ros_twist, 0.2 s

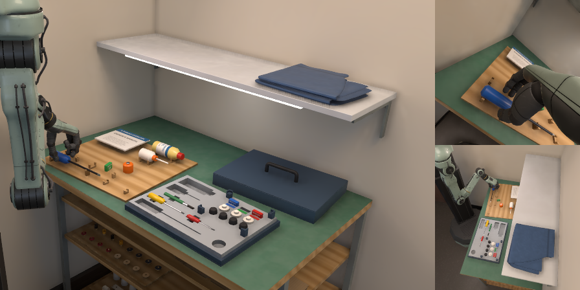R 89 396 848, 0 0 -100, 66 75 0, 43, tips 19 25 148, 31 87 150, 8 87 150, -14 49 80. Base. Camera 467 -1253 1625, 11 91 -40, 99 -9 6

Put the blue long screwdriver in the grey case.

twist: {linear: {x: 0.000, y: 0.001, z: -0.021}, angular: {x: 0.00, y: 0.00, z: 0.00}}
gripper: {position: 0.035}
thumb: {thumb_x: -0.002, thumb_y: 0.028, thumb_z: 0.003}
index: {index_x: 0.003, index_y: -0.029, index_z: -0.002}
middle: {middle_x: 0.000, middle_y: -0.027, middle_z: -0.002}
ring: {ring_x: 0.000, ring_y: 0.000, ring_z: 0.000}
cmd_vel: {linear: {x: 0.000, y: 0.000}, angular: {z: 0.00}}
